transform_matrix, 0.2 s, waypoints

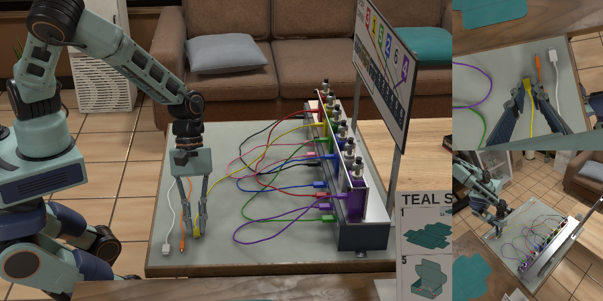R 271 -379 804, -17 -39 -90, -92 39 0, 16. Base. Camera -139 -1312 1623, 40 75 -52, 87 -49 -3
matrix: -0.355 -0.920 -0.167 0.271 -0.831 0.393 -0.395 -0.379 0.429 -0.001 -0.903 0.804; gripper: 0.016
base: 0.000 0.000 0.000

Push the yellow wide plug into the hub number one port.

matrix: -0.352 -0.921 -0.165 0.275 -0.835 0.389 -0.390 -0.378 0.423 0.001 -0.906 0.815; gripper: 0.000
